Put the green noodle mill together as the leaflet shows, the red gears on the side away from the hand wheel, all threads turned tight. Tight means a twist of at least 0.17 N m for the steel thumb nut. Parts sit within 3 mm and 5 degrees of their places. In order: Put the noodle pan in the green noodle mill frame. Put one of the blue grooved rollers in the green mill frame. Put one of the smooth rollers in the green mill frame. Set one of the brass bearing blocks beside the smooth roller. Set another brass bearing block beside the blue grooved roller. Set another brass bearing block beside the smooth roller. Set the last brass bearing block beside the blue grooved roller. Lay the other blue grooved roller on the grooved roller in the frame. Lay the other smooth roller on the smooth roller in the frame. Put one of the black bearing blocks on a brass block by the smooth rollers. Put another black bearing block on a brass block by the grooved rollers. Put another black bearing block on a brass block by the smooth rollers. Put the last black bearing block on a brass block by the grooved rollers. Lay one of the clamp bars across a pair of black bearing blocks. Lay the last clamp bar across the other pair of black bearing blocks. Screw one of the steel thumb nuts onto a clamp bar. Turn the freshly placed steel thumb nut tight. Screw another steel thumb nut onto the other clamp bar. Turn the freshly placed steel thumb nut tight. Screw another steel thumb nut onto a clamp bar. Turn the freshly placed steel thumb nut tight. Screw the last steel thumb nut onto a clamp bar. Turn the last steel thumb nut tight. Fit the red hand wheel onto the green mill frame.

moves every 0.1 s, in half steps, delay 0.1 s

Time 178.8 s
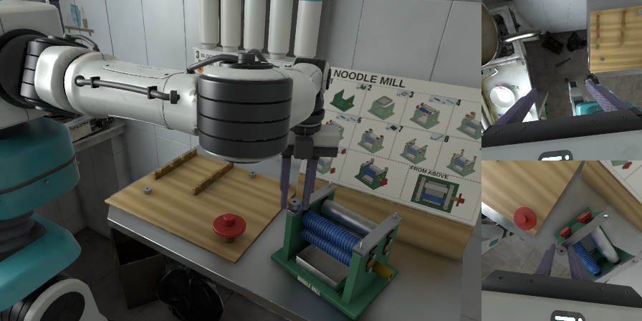C528 R532602398500600500600500505033e504525329 L370543490500600500588500452128e298497491

R500500500500384502500
R500500500500384502500
R500500500500384500500
R500500500500382500500e500508498
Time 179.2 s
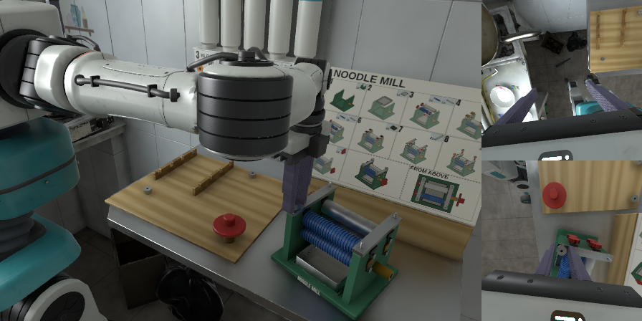C528 R532602398500600500559500581033e504524329 L370543490500600500588500452128e298497491

R500500500500382500500
R502500500500384500500
R500500500500384500500
R500500500500392500480
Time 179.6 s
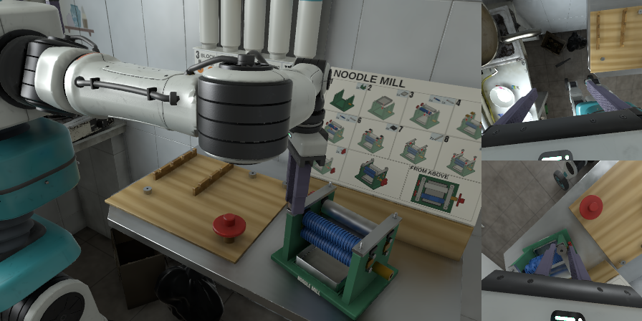C528 R532602398500600500473500596033e504525329 L370543490500600500588500452128e298498491

R500500500500434500500
R500500500500478500500
hold
hold
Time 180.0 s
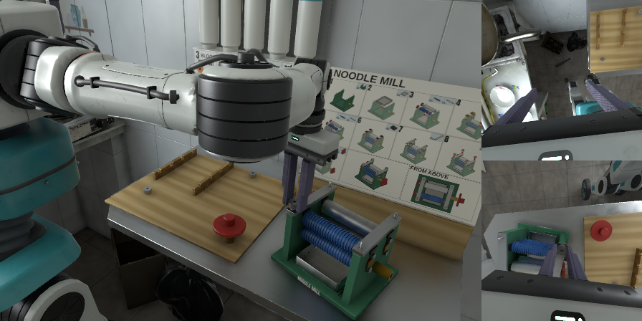C528 R532602398500600500429500570024e504525329 L370543490500600500588500452128e298498491

hold
R500500500500508500500
R500500500500550500500
R500500500500594500500
R500500500500612500500
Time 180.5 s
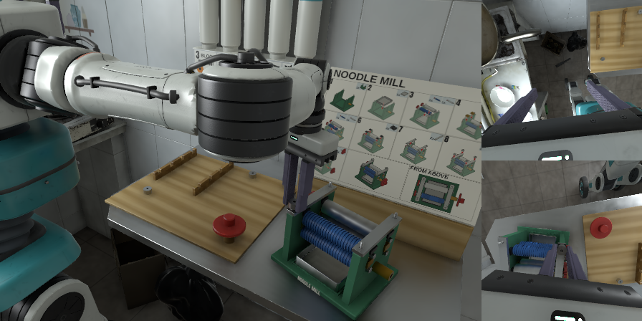C528 R533602398500600500441500581024e504525329 L370543490500600500588500452128e298498491

R500500500500616500500
R500500500500618500500e500506498
R500500500500616500500
R500500502500616500500
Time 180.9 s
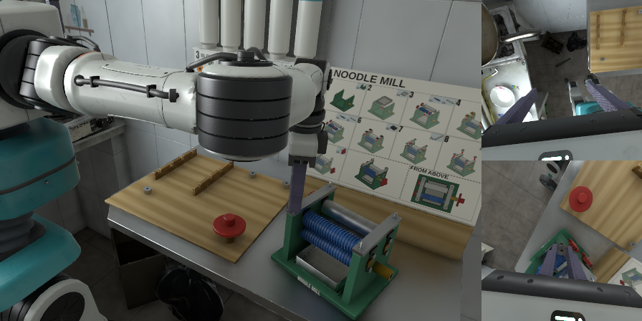C528 R533602398500600500525500597024e504525329 L370543490500600500588500452128e298497491

R500500502500618500500
R500500502500618500500
R500500502500616500500
R500500502500616500500
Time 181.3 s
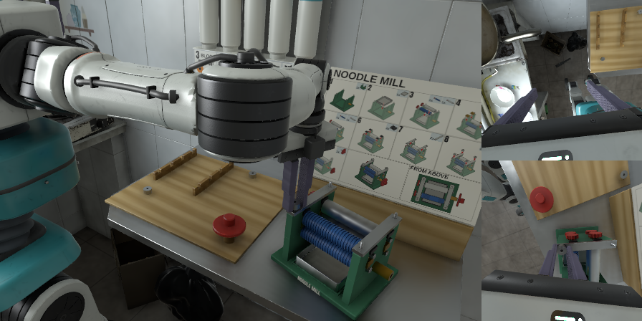C528 R532602398500600500591500540024e504525329 L370543490500600500588500452128e298497491

R500500502500616500500
R502500502500616500500
R502500502500616500500e502508500
R502500502500618500500
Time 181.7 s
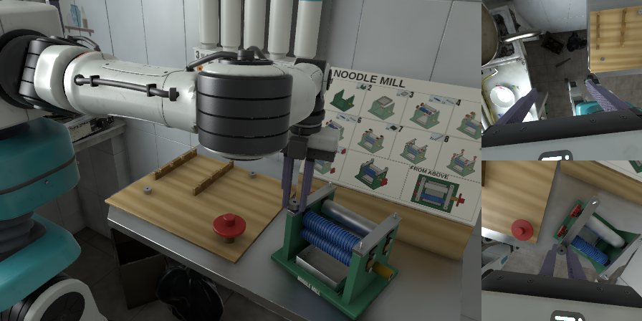C528 R532602398500600500589500454024e504524329 L370543490500600500588500452128e298498491

R502500502500618500500
R502500502500616500500
R502500500500616498500
R502500500500618498500
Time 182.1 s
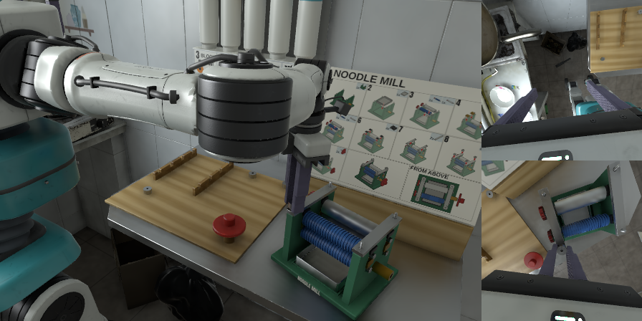C528 R532602398500600500508500400024e504525329 L370543490500600500588500452128e298498491

R502500500500618500500
R502500500500616500500
R502500500500616500500
R502500500500618500500e500506498
